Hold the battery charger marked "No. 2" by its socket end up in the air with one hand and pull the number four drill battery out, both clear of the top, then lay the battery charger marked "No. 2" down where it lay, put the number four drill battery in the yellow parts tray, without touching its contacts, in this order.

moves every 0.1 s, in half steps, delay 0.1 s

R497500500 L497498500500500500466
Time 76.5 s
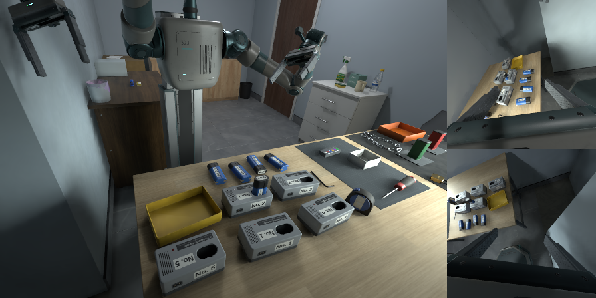C531 R387535406533589469406532491128e442443420 L564543459445553435441530575128e612569558

L496502492
L493508477503502500500
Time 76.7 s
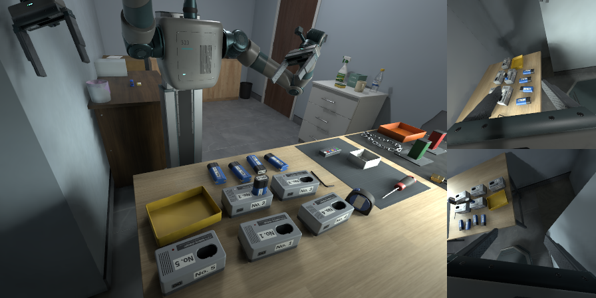C531 R387535406533589469406532491128e442443420 L564543458445553435441530575096e612569558

L488520450506504499500
L483530419508506499500
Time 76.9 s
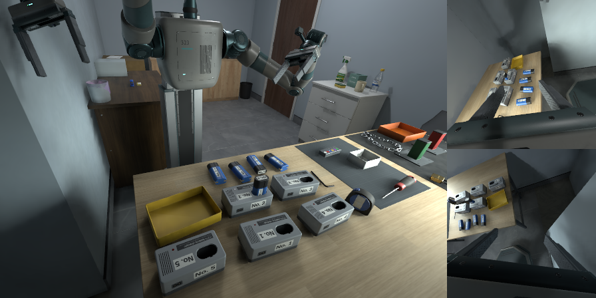C531 R387535406533589469406532491128e442443419 L564544457445554436441530575094e612570557

L479540399511508498500
L476546386512508497500
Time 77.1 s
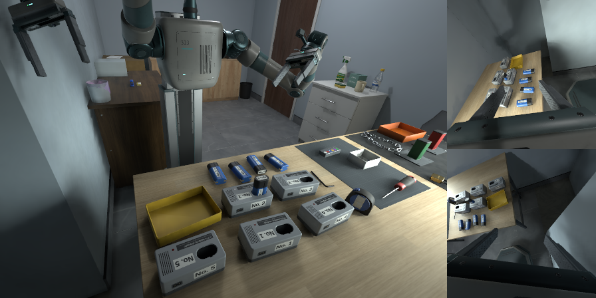C531 R387535406533589469406532491128e442443419 L563547450444555438443528577094e612570551

L475548381514508498500
R498498503 L474550379514508498500
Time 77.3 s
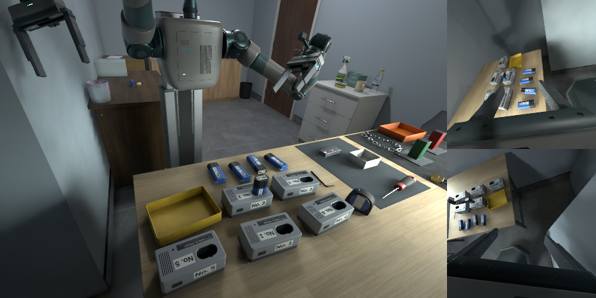C531 R387535406533589469406532491128e442443419 L561550441442558442445525580094e612571541

L474550379512508497500
L474552382514510495500
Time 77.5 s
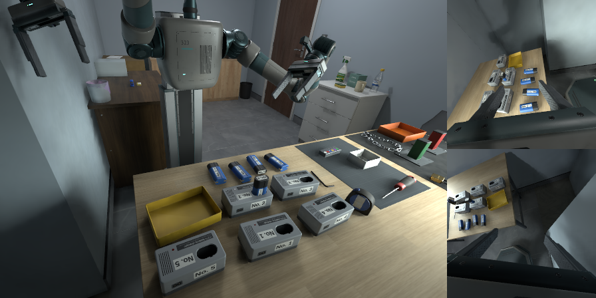C531 R387535406533589469406532491128e442443419 L559555431441560446447522582094e610572531

L474554382514510495500
L474554382512508497500e454498379
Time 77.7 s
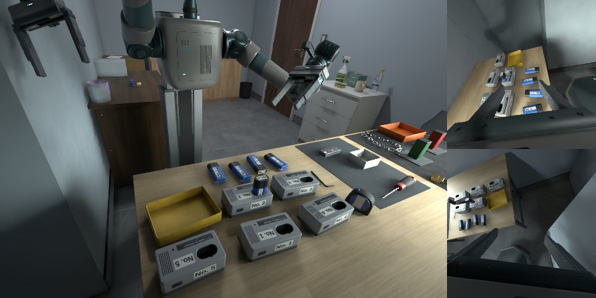C531 R387535406533589469406532491128e442443420 L557559421440563450450519584094e608572521

L472556381512508497500
L472556381514508498500
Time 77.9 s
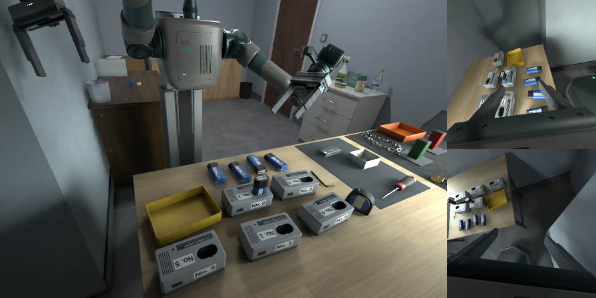C531 R387535406533589469406532491128e442443420 L555563412439565455453516587094e605571511

L473558384514508498500
L472560385512508497500
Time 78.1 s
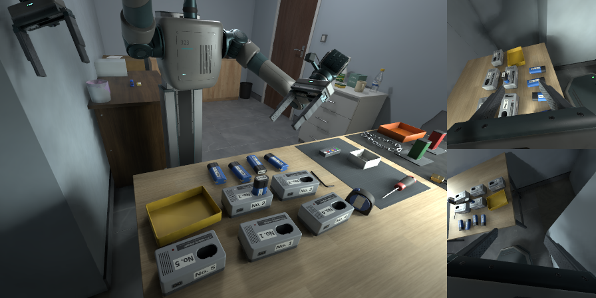C531 R387535406533589469406532491128e442443420 L553568402438567459455512588094e600571502

L472562388512508497500
L471564390512508497500
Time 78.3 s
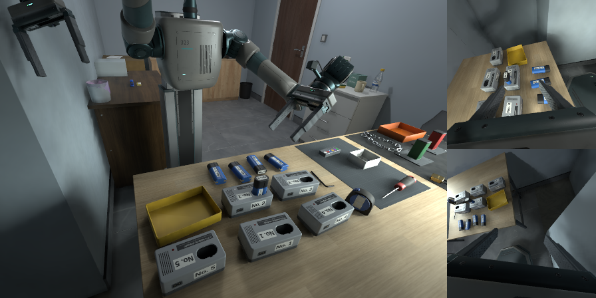C531 R387535406533589469406532491128e442443420 L550573393437568463458509590094e596569494

L468570393512508497500
L466576399512506497500
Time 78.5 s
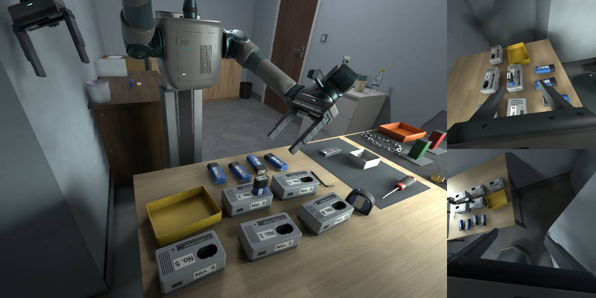C531 R387535406533589469406532491128e442443420 L548578384436570468460506592094e591567485

L469574419511506496500
L472562444508504496500
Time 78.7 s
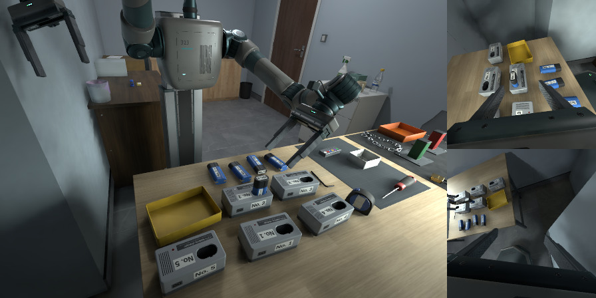C531 R387535406533589469406532491128e442443420 L545584376436572472463502593094e586564477

L481544468
hold
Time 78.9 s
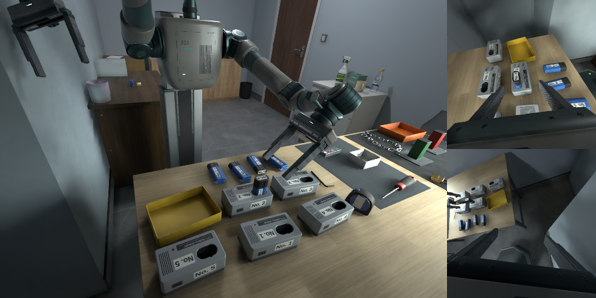C531 R387535406533589469406532491128e442443420 L543589371436573475464500593094e581561471

hold
L499502502500500500500
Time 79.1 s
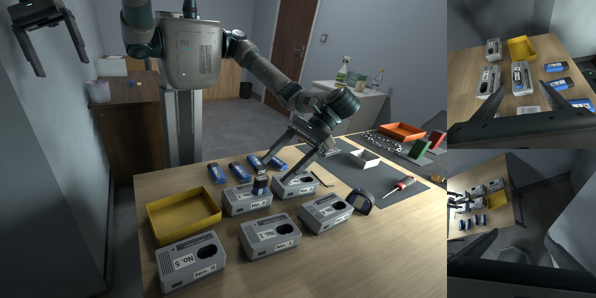C531 R387535406533589469406532491128e442443420 L542591370436573475464500593094e579561470

hold
hold
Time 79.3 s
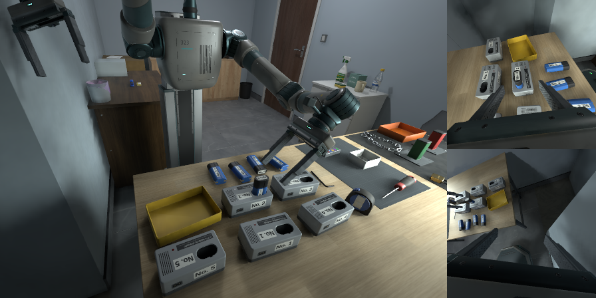C531 R387535406533589469406532491128e442443420 L542592370437573475464500593094e579561470

L499500502
L493510500
L487526498
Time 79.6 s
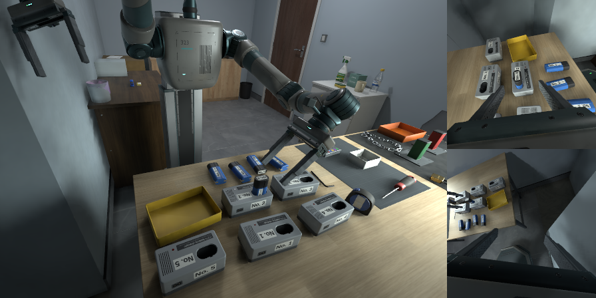C531 R387535406533589469406532491128e442443420 L542592370436573476464500593094e579561470

L475550493
L464572491
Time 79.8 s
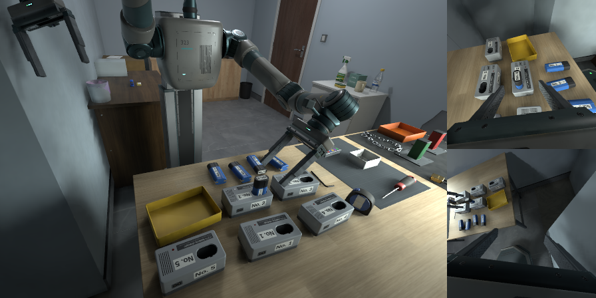C531 R387535406533589469406532491128e442443420 L542593370436573476464500593094e578562469

L458586489e457538490
L460588487e456538489
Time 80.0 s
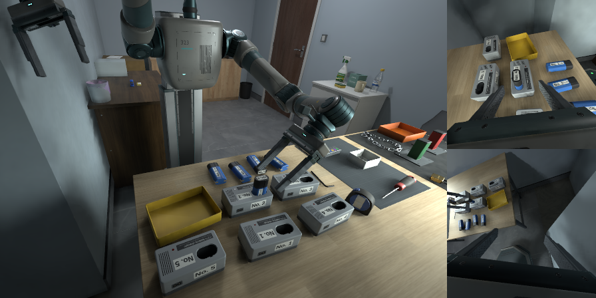C531 R387535406533589469406532491128e442443420 L539598369436573476464500593094e576564469

L463580489
L472564491
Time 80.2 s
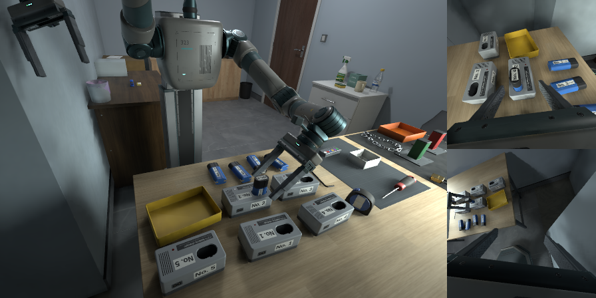C531 R387535406533589469406532491128e442443420 L536606368436573476464500593094e573567468

L479544494
L488528499
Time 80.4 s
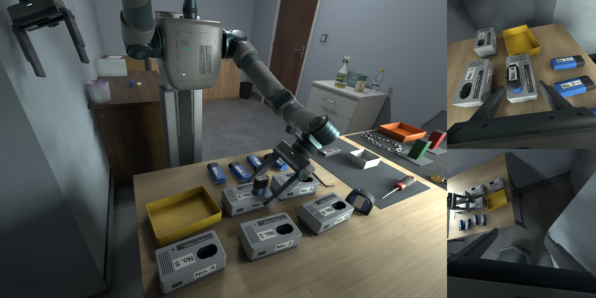C531 R387535406533589469406532491128e442443420 L533612367436573476464500593094e570570468

hold
L496504502
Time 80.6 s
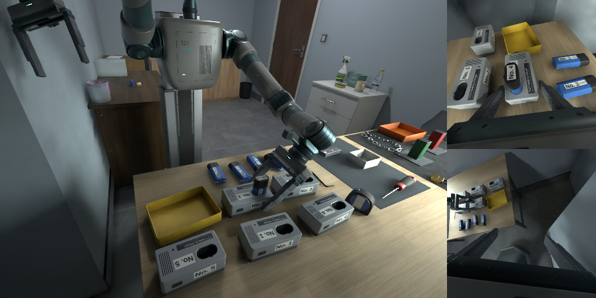C531 R387535406533589469406532491128e442443420 L532615366436573476464500593094e569571468

hold
L499498502500500500460
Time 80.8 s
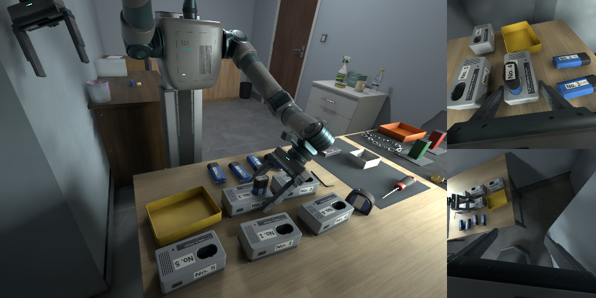C531 R387535406533589469406532491128e442443420 L532615366436573476464500593094e568571468

L500498503500500500460
L500496503500500500460
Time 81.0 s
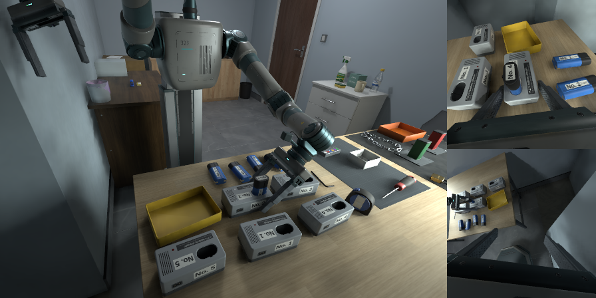C531 R387535406533589469406532491128e442443420 L531616366436573476464500593074e568571468

L500496503500500500490
R503498502500500500460 L500494503500500500490
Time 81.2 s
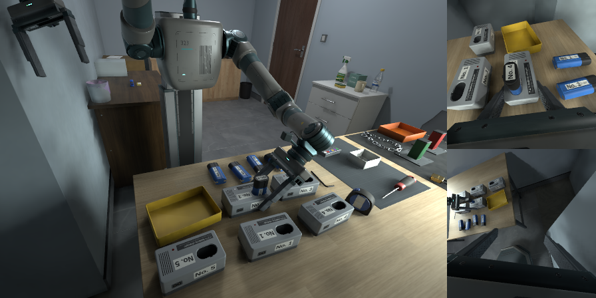C531 R387535406533589469406532491128e442443420 L531616366436573476464500593075e568571468

R515500494501496498460 L500486503500500500490
R535500484501494498460 L500470503
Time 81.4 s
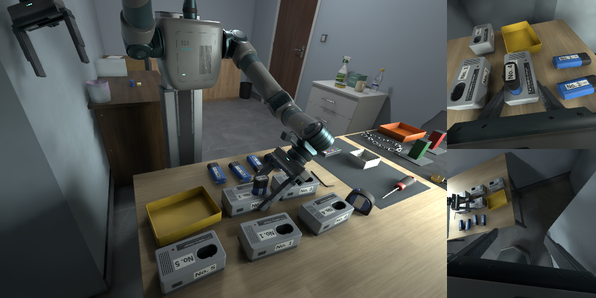C531 R387535406533589469406532491114e442443420 L531616366436573476464500593075e568571468

R564502466504488498460 L499432502
R589504452507482498500 L499396502498500499500
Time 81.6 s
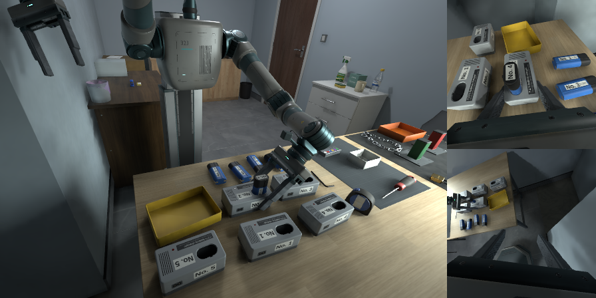C531 R390535404534589470406533489088e443444420 L531614366437574476464500593075e568571467

R609506442509478494500 L501386498491498488500
R618508437509476494500 L502398497485498473500
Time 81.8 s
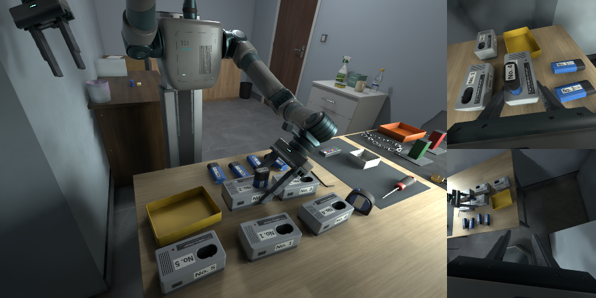C531 R397535400536589474407533485058e450447420 L531606366438574476464500593075e570568467

R622510435509474492500 L500416493481496463500e520474500
R622510435508474493500 L497430490477498457500
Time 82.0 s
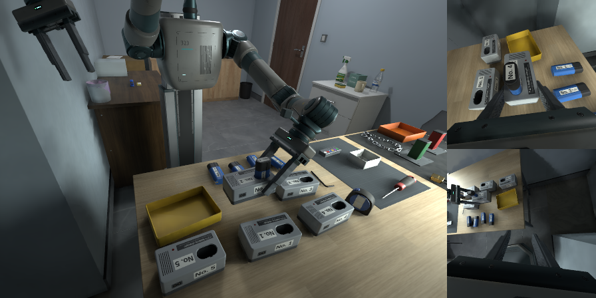C531 R406536395539590479409535480058e458451420 L532598365444578472463507593075e573565467

R622510435509474492500e573542516 L495436486477496457500
R622510435509476492500e555518527 L491440483476498456500
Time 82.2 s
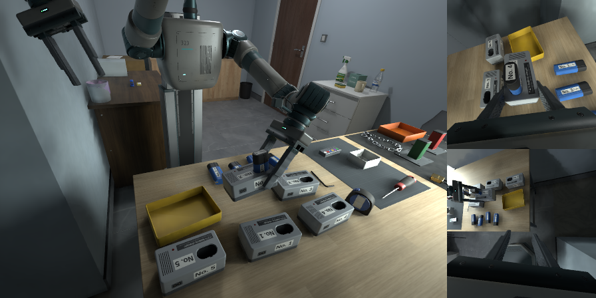C531 R416537389542589485411537474058e465455421 L531593364455583467464517592075e574563467

R624510436509476492500e533496533 L485444481477496455500
R624510436508476493500e521490529 L480448477477498455500
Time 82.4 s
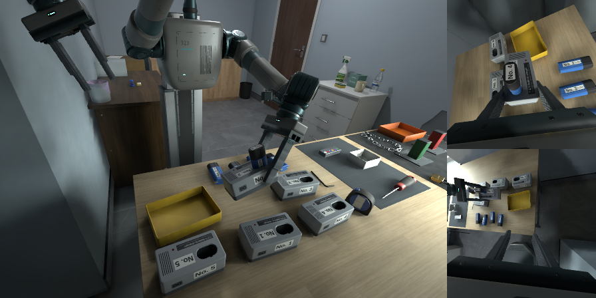C531 R426539384544589491413540470058e470457423 L531589362466586461466528590075e575561466

R623510438508476493500e511490521 L472454474477496455500
R624512436508476493500e507496508 L470458470477498455500
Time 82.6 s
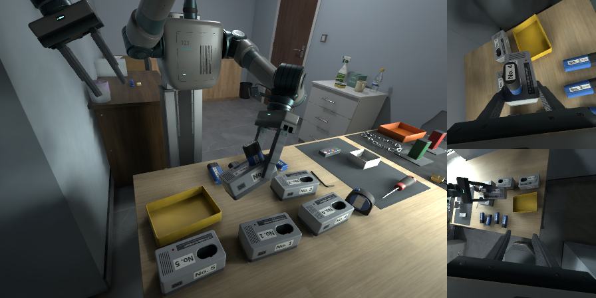C531 R435540378546589496416542465058e472456425 L529586360478587455469537588075e574559465

R624512436508476493500e508512496 L467466467478498456500
R624514436508476493500e513528482 L465468466477498455500
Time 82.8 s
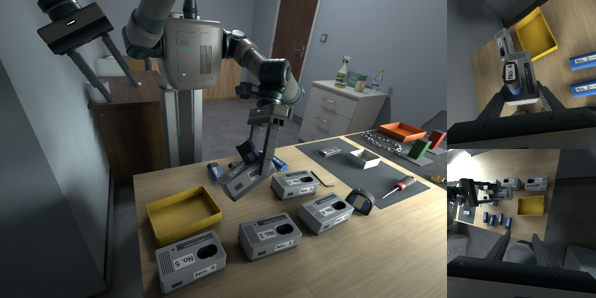C531 R445541373548588502420545461058e473456427 L527583358490586450474546585075e572556462

R623516438508476493500 L463474467476496456500
R624518439508476493500 L463476467477496457500
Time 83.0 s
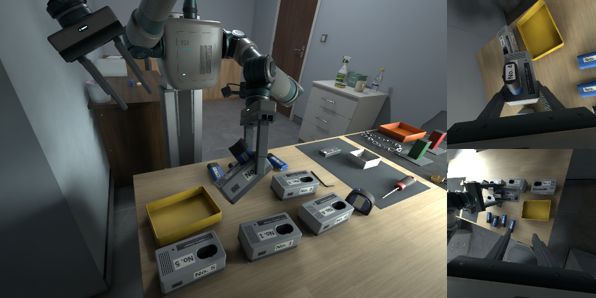C531 R455542368549587508423547456058e473457426 L524581355501583445480554582075e569553459

R625520442508476493500 L468480473481498465500
R625522444509476492500 L477486480485498473500
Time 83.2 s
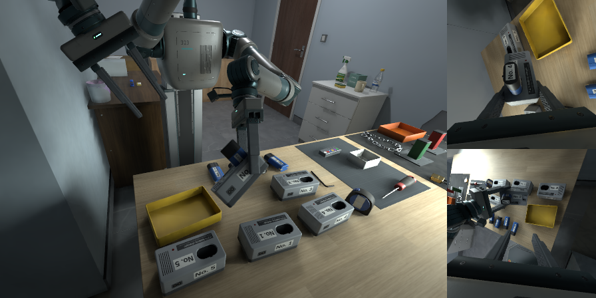C531 R465544363549586514427549453058e475461424 L521580352512579440486561578075e565552457

R624528449509476492500 L486488489
R624532453509476492500 L492492497495500494500
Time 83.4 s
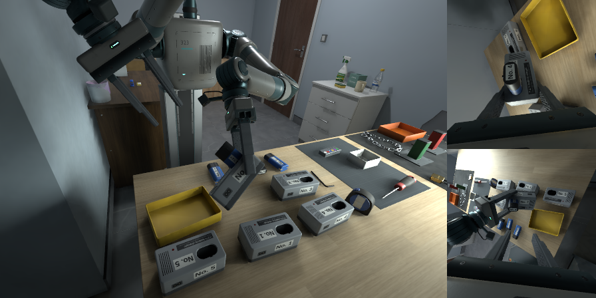C531 R474546358549585520431552449058e476465421 L520579350518576437490565575075e562550455

R621542459506478492500
R617548468506480492500
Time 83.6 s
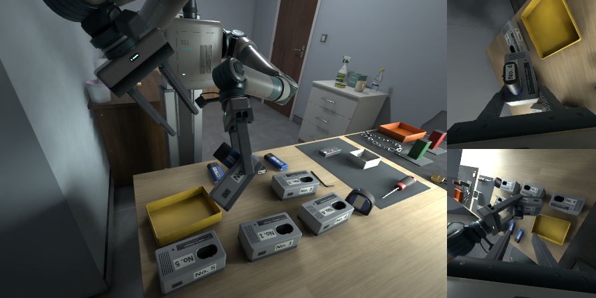C531 R484549354549583526436554446058e476470417 L519579349519575436491566575075e561550454

R595548481
R568542494501494496500
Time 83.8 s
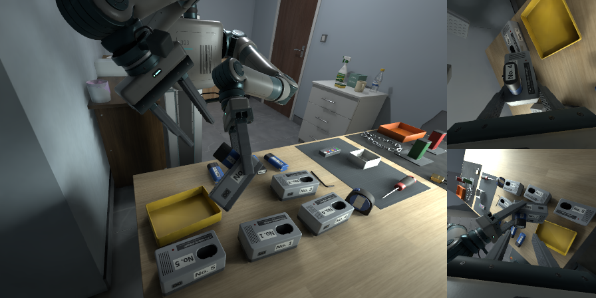C531 R494553351549582530440556444058e476476414 L519579349519575436492566575075e561550454

R537526501
hold
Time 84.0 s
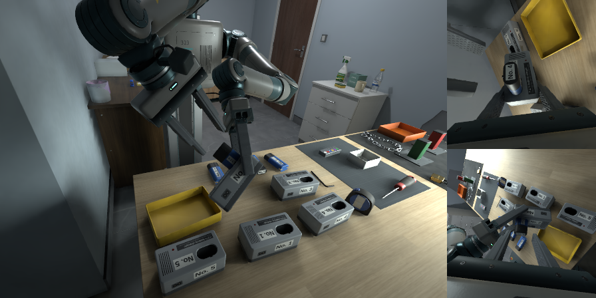C531 R499557351549581532441557443058e477480412 L519579349519575436492566575075e561550454

hold
hold
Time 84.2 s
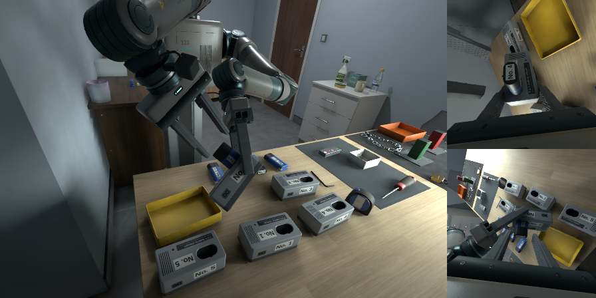C531 R500558351549581531441557443058e478481412 L519579349519575436492566575075e561550454

R500498503
hold
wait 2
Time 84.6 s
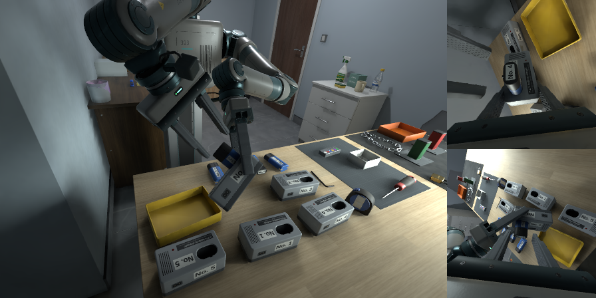C531 R500558351549581531441557443058e478481412 L519579349519575436492566575075e561550454

R499496504 L498492506497500500500
R500494507 L500490507
hold
